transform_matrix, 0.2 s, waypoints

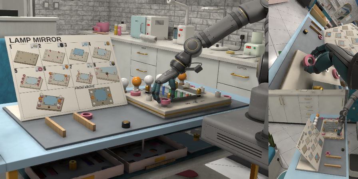R 365 190 907, -1 0 -100, 32 95 0, 33, tips 13 13 104, 20 58 105, 5 57 105. Base. Camera -549 951 1234, 80 -55 -24, -56 -83 4
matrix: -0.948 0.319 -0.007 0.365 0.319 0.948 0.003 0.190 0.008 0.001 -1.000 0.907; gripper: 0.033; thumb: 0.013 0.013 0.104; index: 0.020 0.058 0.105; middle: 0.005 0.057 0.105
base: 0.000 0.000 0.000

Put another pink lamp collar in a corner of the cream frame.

matrix: -0.948 0.319 -0.007 0.366 0.319 0.948 0.003 0.191 0.007 0.001 -1.000 0.900; gripper: 0.018; thumb: 0.013 0.027 0.102; index: 0.019 0.050 0.103; middle: 0.005 0.052 0.103
